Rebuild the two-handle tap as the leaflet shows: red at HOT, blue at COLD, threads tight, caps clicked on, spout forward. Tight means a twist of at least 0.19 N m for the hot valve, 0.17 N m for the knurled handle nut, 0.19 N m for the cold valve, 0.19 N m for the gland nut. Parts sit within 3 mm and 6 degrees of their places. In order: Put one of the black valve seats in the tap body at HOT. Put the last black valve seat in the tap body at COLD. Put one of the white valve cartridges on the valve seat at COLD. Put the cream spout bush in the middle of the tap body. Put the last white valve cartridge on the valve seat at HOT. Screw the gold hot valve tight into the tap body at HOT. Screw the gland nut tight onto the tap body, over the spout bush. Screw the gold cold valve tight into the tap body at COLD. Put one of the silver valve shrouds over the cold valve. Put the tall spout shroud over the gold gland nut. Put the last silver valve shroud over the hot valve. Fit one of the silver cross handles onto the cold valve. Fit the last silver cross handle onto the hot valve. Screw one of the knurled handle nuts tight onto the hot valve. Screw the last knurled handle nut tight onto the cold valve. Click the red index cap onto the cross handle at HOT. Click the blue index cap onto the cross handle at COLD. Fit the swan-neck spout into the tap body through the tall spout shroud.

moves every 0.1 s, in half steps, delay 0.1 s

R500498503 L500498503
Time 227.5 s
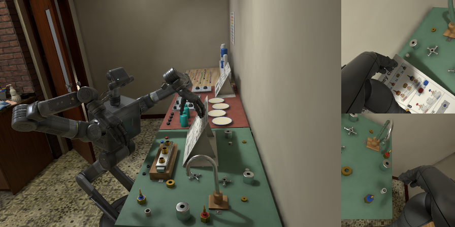C521 R429610472500600500584500445096t515488623i521606624m504606625r487607622l472604602e332580484 L512615531500600500416500555096t515512623i521394624m504394625r487393622l472396602e510594617

L502482507
L505456509500498500500
R499496504 L515432520500496500500
L528418533500492500500
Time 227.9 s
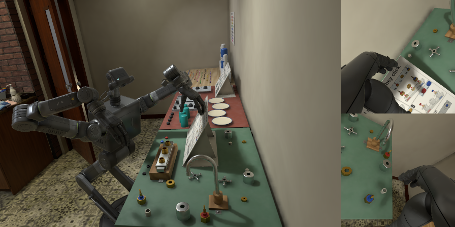C521 R429611472500600500584500445096t515488623i521606624m504606625r487607622l472604602e332580484 L513609532500600500416500554096t515512623i521394624m504394625r487393622l472396602e509592617

L538418546500488500500
L545420552498486499500e479460529
L551426557498486499500e476458532
L553432561500484500500
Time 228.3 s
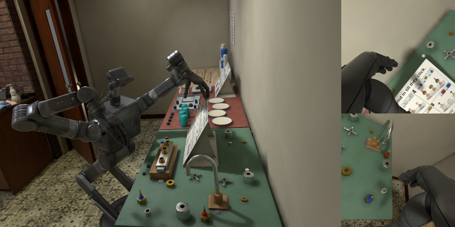C521 R429610473500600500584500445096t515488623i521606624m504606625r487607622l472604602e332579484 L522592541500600500411500546096t515512623i521394624m504394625r487393622l472396602e505584621

L556438564500484500500
L560442566500484500500
L553460558500484500500
L543478548500486497500
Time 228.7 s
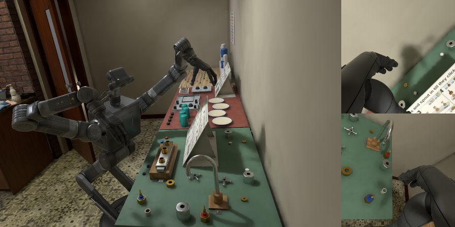C521 R429610473500600500584500445096t515488623i521606624m504606625r487607622l472604602e332580484 L535579555499600500406499535096t515512623i521394624m504394625r487393622l472396602e501578626

L528492533
L510496516500498500500
hold
hold
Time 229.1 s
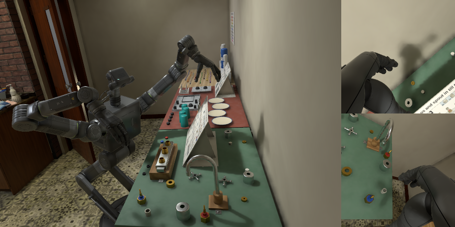C521 R429610473500600500584500445096t515488623i521606624m504606625r487607622l472604602e332580484 L539578559499600500405500531096t515512623i521394624m504394625r487393622l472396602e501578628

hold
hold
L499496504
hold
hold
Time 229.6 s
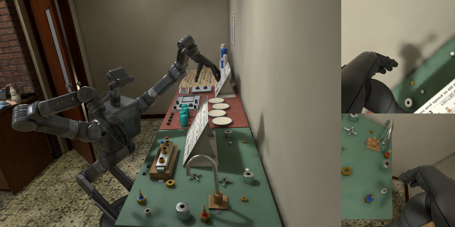C521 R429610473500600500584500445096t515488623i521606624m504606625r487607622l472604602e332580484 L539578559500600500405500532096t515512623i521394624m504394625r487393622l472396602e501578627

hold
L499496502
R497490503e497494500 L497488503e496490502
R496476505498500499500e496482499 L496476505e493480502
R496464505e494466501 L495464506500500497500e492468504
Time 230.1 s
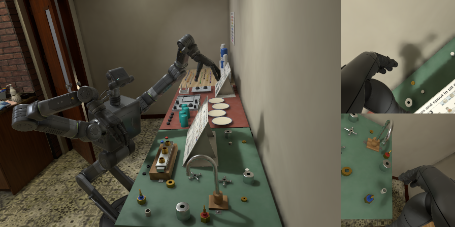C521 R429609473500600500584500445096t515488623i521606624m504606625r487607622l472604602e332579484 L539577559500600500405500531096t515512623i521394624m504394625r487393622l472396602e501577627

R495456503e495454503 L495456506e489460501
R497448503e498446506 L496448505e484452497
R499444502e499446507 L497444503e482450493
R500450503e498448506 L500450500e487452494
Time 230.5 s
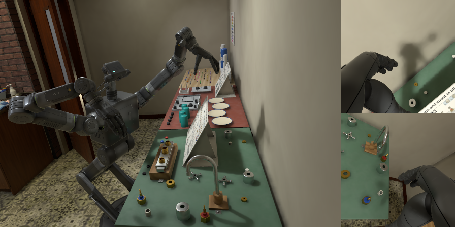C521 R428598473501600500584499445096t515488623i521606624m504606625r487607622l472604602e331567485 L538565560501600500405501531096t515512623i521394624m504394625r487393622l472396602e497566627

R500456503e497450503 L502458501e490456500
R502456501e497450503 L502458501e492456501
R502456501e499450504 L500458503e490456500
R502456501e499450504 L502456501e490456497
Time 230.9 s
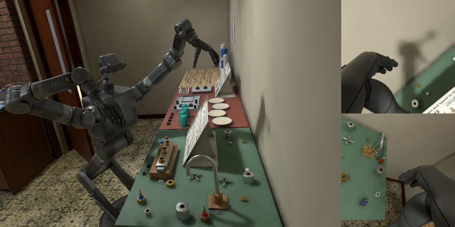C521 R429588473501600500584499445096t515488623i521606624m504606625r487607622l472604602e331556486 L538556560501600500405501532096t515512623i521394624m504394625r487393622l472396602e495556626

R500456503e497452503 L502456501e490456497
R500456500e497452503 L502456501e491456498
R502454501e499452502 L502456501e491454498
R502456501e499454502 L502458501e493456499
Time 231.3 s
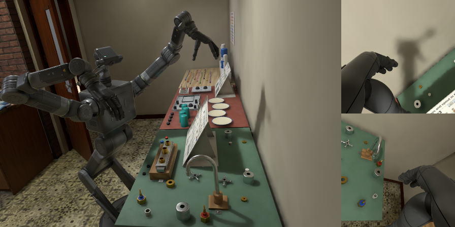C521 R429581473501600500584499445096t515488623i521606624m504606625r487607622l472604602e330549487 L538548560501600500405501532096t515512623i521394624m504394625r487393622l472396602e493549626

R502458501e499456502 L502462501e494458498
R502460501e499456502 L502462501e496460499
R502460501e500456500 L502460501e497460497
R502460501e500456500 L502458501e497458497
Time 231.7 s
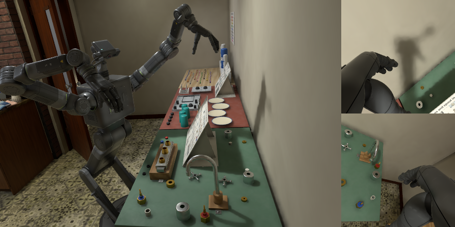C521 R429571473501600500584499445096t515488623i521606624m504606625r487607622l472604602e331537487 L538539559501600500405501531096t515512623i521394624m504394625r487393622l472396602e492538625

R502458501e501458498 L502460501499500502500e497458497
R500462503e501460498 L502464501e498460499
R500468503e500462497 L503470503e502464504
R500480503502500501500e501474496 L503480503e503476505
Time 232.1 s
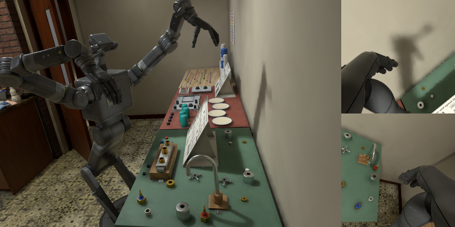C521 R429564473501600500584499445096t515488623i521606624m504606625r487607622l472604602e331530487 L539532559500600500405500531096t515512623i521394624m504394625r487393622l472396602e491532625

hold
R500498503500500500500
L497498503
R499496502
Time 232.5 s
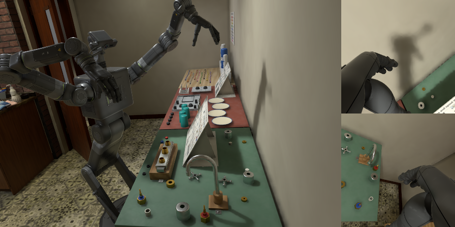C521 R429563473500600500584500445096t515488623i521606624m504606625r487607622l472604602e331527486 L539531559500600499405500531096t515512623i521394624m504394625r487393622l472396602e492529626

hold
B501500499
L500498503 B504502491
B510505478
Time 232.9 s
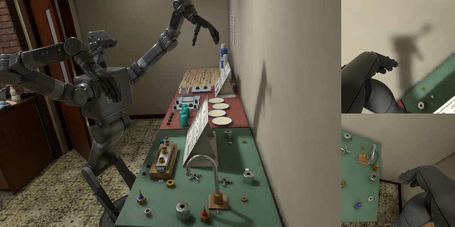C521 R428563472500600500583500445096t515488623i521606624m504606625r487607622l472604602e330527487 L539530558500600499405500532096t515512623i521394624m504394625r487393622l472396602e493529625

B518508463
B525511450
L511504499502500501500 B530513439
B533514433
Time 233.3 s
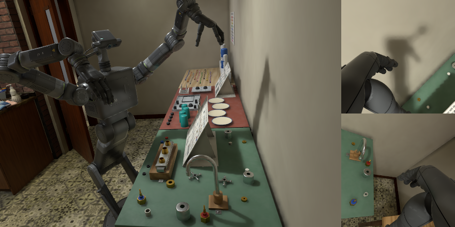C521 R423563468501600500576499435096t515488623i521606624m504606625r487607622l472604602e328527492 L543530540500600499410500543096t515512623i521394624m504394625r487393622l472396602e503529614

B535515429
B536515428
B533514432
B530513437
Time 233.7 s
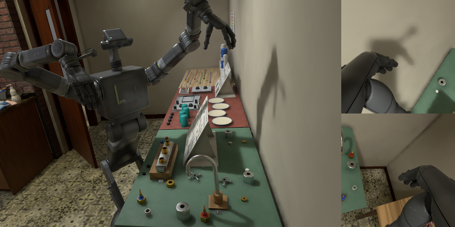C521 R412563459500600500559500419096t515488623i521606624m504606625r487607622l472604602e324527508 L545531501500600500423500563096t515512623i521394624m504394625r487393622l472396602e525529580

B526511447
R496496505 B520509459
B513506472
B506503487
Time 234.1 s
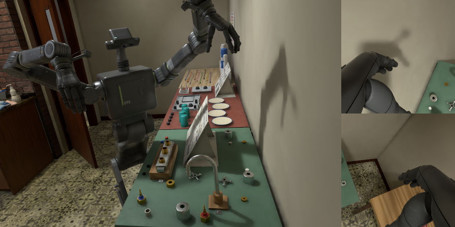C521 R405563456500600500548500412096t515488623i521606624m504606625r487607622l472604602e324527516 L542531479500600500432499573096t515512623i521394624m504394625r487393622l472396602e532529561

hold
hold
hold
hold
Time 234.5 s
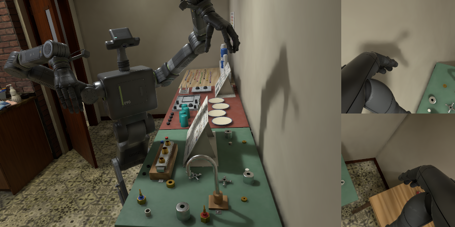C521 R403562457500600500547500412096t515488623i521606624m504606625r487607622l472604602e324527516 L541530480500600500432500573096t515512623i521394624m504394625r487393622l472396602e532529561

L505502497
hold
hold
hold
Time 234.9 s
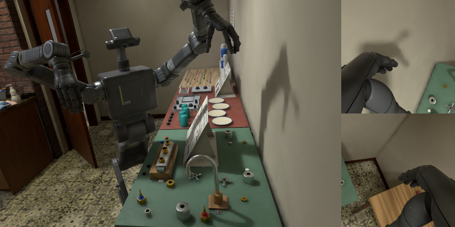C521 R404563456500600500547500412096t515488623i521606624m504606625r487607622l472604602e324527516 L542531479500600500432500573096t515512623i521394624m504394625r487393622l472396602e532529560

hold
Li499500500m500504500
Li498500500m500524497r500516501l500505502
Li496500500m501550480r500543492l502529507
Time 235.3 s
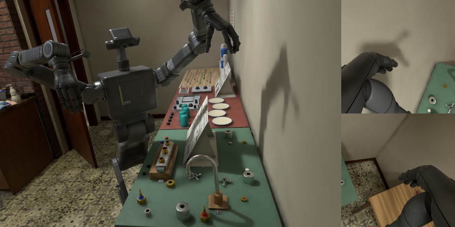C521 R404563456500600500547500412096t515488623i521606624m504606625r487607622l472604602e324527516 L542530479500600500432500573096t515512623i520394624m504402625r488397622l472397603e532529560

Li495500500m502554456r502562465l506558491
Lm502533457r503547448l507558463
Lm501512474l505532455
hold
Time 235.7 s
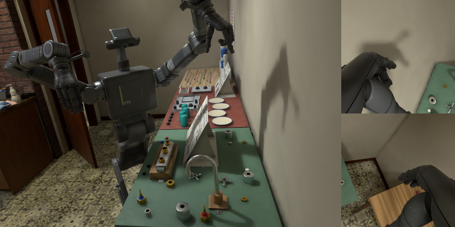C521 R404563456500600500547500412096t515488623i521606624m504606625r487607622l472604602e324527516 L542530479500600500432500573072t515512623i515396624m506455581r490460579l479461582e532529560

Lm500501495l500499488
Lr500499496l500499495
Ri499500500m500496500 Lr500499496
Ri497500500m500476497r500484501l500495502 Lr500500498
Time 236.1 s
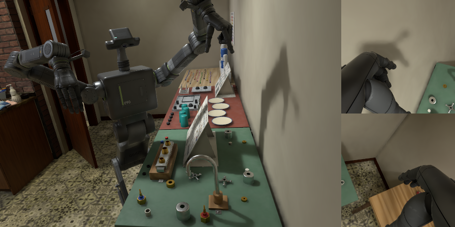C521 R404563456500600500547500412096t515488623i521606624m504605625r487607622l472604602e324527516 L542530479500600500432500573071t515512623i515396624m506456574r490460567l479461560e532529560

Ri496500500m501450480r500456492l502471507 Lr500500499
Ri495500500m502446456r502438465l506442491
Rm502467457r503453448l507442463
Rm501488474r502480458l505468455
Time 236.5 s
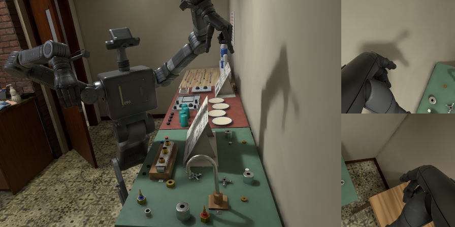C521 R404563456500600500547500412073t515488623i516605624m506546585r489542589l478545593e324527516 L542530479500600500432500573071t515512623i515396624m506456574r490460566l478461560e532529560

Rr501497481l501493468
Rm500499495l500502488
Rr500500498l500501496
Rr500501496l500500498
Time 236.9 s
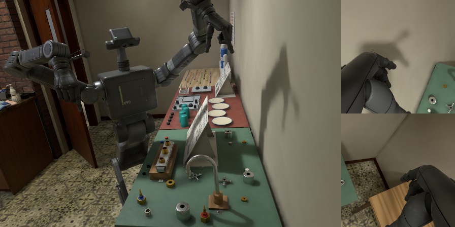C521 R404563456500600500547500412072t515488623i515605624m506544576r490539570l479539561e324527516 L542530479500600500432500573071t515512623i515396624m506456574r490460566l478461560e532529560

hold
Rr500500498
hold
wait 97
R496514502t500504501i500490502
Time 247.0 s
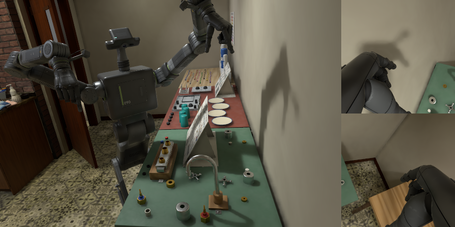C521 R404563456500600500547500412072t515488623i515605624m506544574r490540566l478539560e324527516 L542530479500600500432500573071t515512623i515396624m506456574r490460566l478461560e532529560

R490532500t500510501i500484501
R483558496500502500500t500511501i500484496
R477578494t500511500i500488490
R474594491500502500500t500510495i501489483
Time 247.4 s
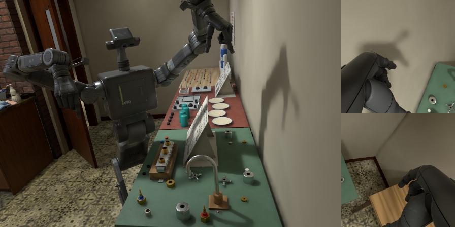C521 R400574455500600500546500411050t515500624i515585620m506544574r490540566l478539560e320534514 L542530479500600500432500573071t515512623i515396624m506456574r490460566l478461560e532529560

R472602490500504500500t500512488i501490487
R475604490t500512483i501490493
R478604490499504502500t500510487i500497499
R480604489t501511493i501495500
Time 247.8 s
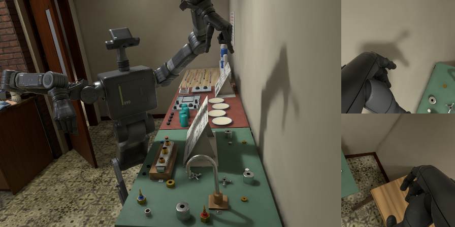C521 R395596452501600500544500410028t516515609i516573608m506544574r490540566l478539560e314548511 L541530479500600500432500573071t515512623i515396624m506456574r490460566l478461560e532529560

R482606488499504502500t500505499i501495498m500500499r500500499l500501499
R486606486500504500500t500501500i500498500m500499500r500501500l501500500
R491604485500504500500t501502499
R498606483499504502500t501502499i500500501r500500501
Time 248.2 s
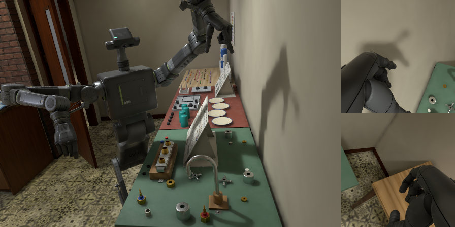C521 R391619449500600500542500409021t516521607i517571608m506543574r490540566l479539560e311561508 L541530479500600500432500573071t515512623i515396624m506456574r490460566l478461560e532529560

R503602484499506502500t500507498i501492497m500500498r500500499l500500499
R511594486500508500500t500501500i500499500m500501500r500499500l500501500e506672487
R519586489i500502501e522676495
R535580495497506500500m500500501r500500501
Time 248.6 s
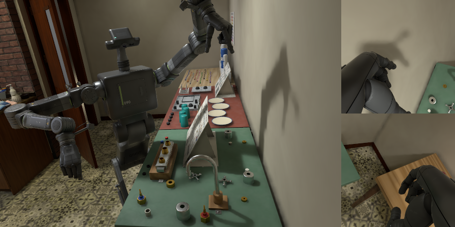C521 R393638446501600501538501408016t517525606i517567607m506544573r490540566l479539559e311583504 L541530479500600500432500573071t515512623i515396624m506456574r490460566l478461560e532529560

R549582503499508502500
R567578516499510502500l500499500
R579564530499508502500
R582548548497508500500
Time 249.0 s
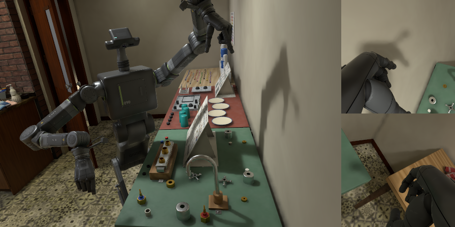C521 R404655447500600501533501406018t517523606i517570608m506543574r490540567l479539560e322612503 L542530479500600500432500573071t515512623i515396624m506456574r490460566l478461560e532529560

R579536564498508499500
R574530578498508499500
R567526585500506500500
R561524590500506500500
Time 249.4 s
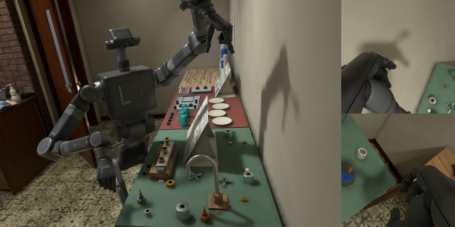C521 R420663460500600500527500404018t517523606i517570608m506543574r490540567l479539560e336630503 L542530479500600500432500573071t515512623i515396624m506456574r490460566l478461560e532529560

R554524595500506500500
R548524596
R543524599500504500500e550544533
R537524600500504500500
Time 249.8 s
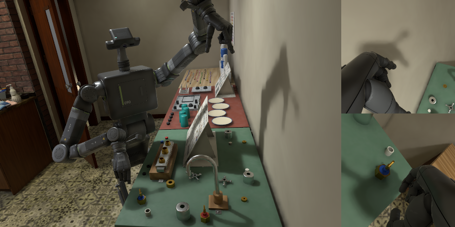C521 R432669480500600500524500403018t517523606i517570608m506543574r490540567l479539560e348642509 L542530479500600500432500573071t515512623i515396624m506456574r490460566l478461560e532529560

R533526602502504501500
R529528604502504501500
R525528603
R519528588500502500500
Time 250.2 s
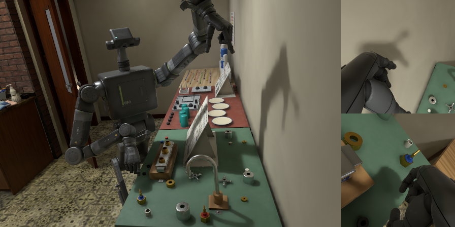C521 R439674501500600500521500402018t517523606i517570608m506543574r490540567l479539560e358650519 L542530479500600500432500573071t515512623i515396624m506456574r490460566l478461560e532529560

R514526563e515514533
R506518533
R501508514
hold
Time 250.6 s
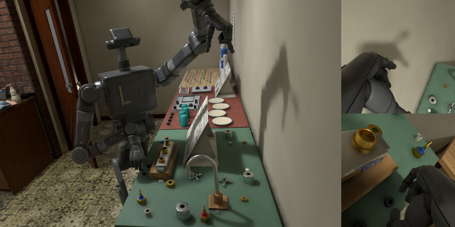C521 R442679513500600500520500402018t517523606i517570608m506543574r490540567l479539560e361654527 L542530480500600500432500573071t515512623i515396624m506456574r490460566l478461560e532529560

R498500499
hold
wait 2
R498498499
hold
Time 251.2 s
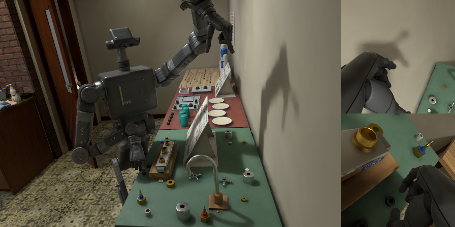C521 R442679513500600500520500402018t517523606i517570608m506543574r490540567l479539560e361654527 L542530479500600500432500573071t515512623i515396624m506456574r490460566l478461560e532529560

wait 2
R497500500
R497504500
R500508500
R501510498
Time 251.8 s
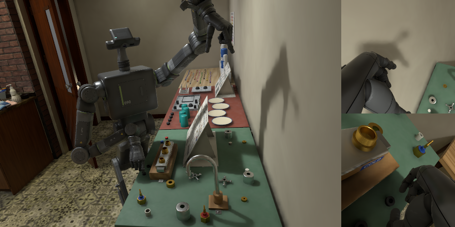C521 R441680513500600500520500402018t517523606i517570608m506543574r490540567l479539560e361654527 L542530479500600500432500573071t515512623i515396624m506456574r490460566l478461560e532529560

R501510498500502500500
R500508497
R500508497
R498510499
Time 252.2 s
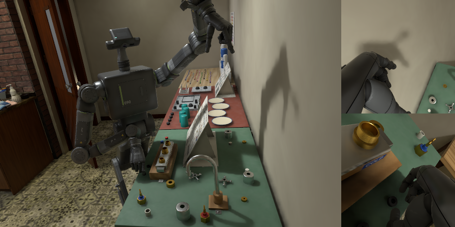C521 R442682512500600500519500402018t517523606i517570608m506543574r490540567l479539560e361654527 L542530479500600500432500573071t515512623i515396624m506456574r490460566l478461560e532529560

R498510499
R500508500
R500508500
R500510500
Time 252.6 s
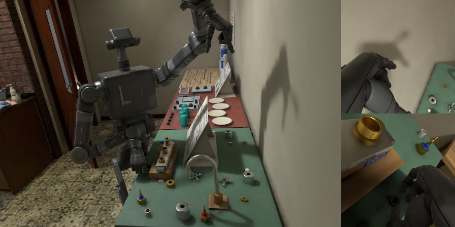C521 R442684512500600500519500402018t517523606i517570608m506543574r490540567l479539560e360654528 L542530479500600500432500573071t515512623i515396624m506456574r490460566l478461560e532529560

R498510499
R500508500
R499508502
R499510502
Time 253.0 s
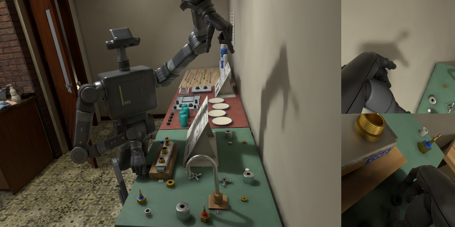C521 R442687512500600500519500402018t517523606i517570608m506543574r490540567l479539560e359654528 L542530479500600500432500573071t515512623i515396624m506456574r490460566l478461560e532529560

R497510500
R499498502
R499496502i499501501
hold
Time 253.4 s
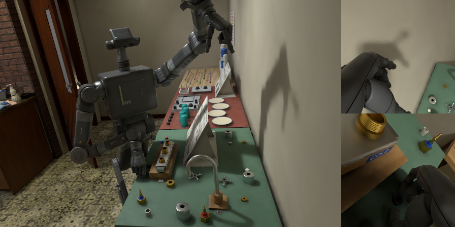C521 R442687512500600500519500402019t517523606i517570608m506543574r490540567l479539560e359654528 L542530479500600500432500573071t515512623i515396624m506456574r490460566l478461560e532529560

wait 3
R500494500t500502500i500499500
R502492501i500497499m500500499r500500499l500500499
R502492501t500505499i501495498m500500497r500500497l500500498
R500496500t500507498i501493497m500500497l501500497
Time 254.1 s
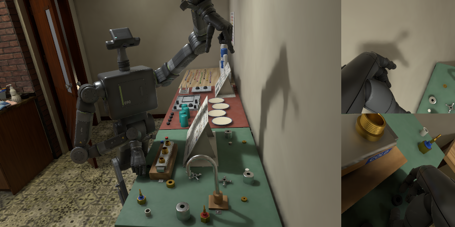C521 R442686512500600500519500402016t517525606i517569607m506543573r490540566l479539559e360654528 L542530479500600500432500573071t515512623i515396624m506456574r490460566l478461560e532529560

Rt500503500i500497501m500500502r500500501l500500501
Ri500497502m500500503
Rt501500501i500497502
Rt501502500i501495500
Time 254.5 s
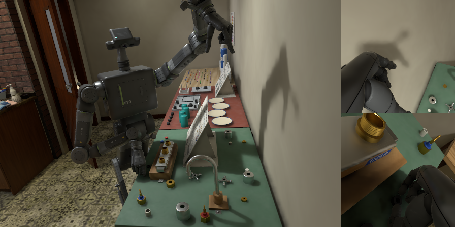C521 R442686512500600500519500402009t517529606i518564607m506543574r490540566l479539559e360654528 L542530479500600500432500573071t515512623i515396624m506456574r490460566l478461560e532529560

Rt501504500i501495500
Rt500504500i501495500
Rt500501500i500499499
Rt500503498i500496497m500500498r500500498l501501499
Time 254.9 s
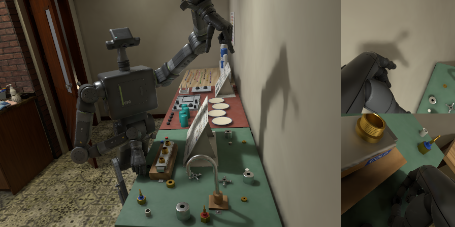C521 R442686512500600500519500402006t518531607i518560609m506543574r490540566l478539560e360654528 L542530479500600500432500573071t515512623i515396624m506456574r490460566l478461560e532529560

Rt500504498i500495497m500500497r500500497l501500497
Rt500505498i501494497m500500497l501500497
Rt500505498i501493497m500500497r500500497
Rt500506497i501492496m500500497r500500497l500500497
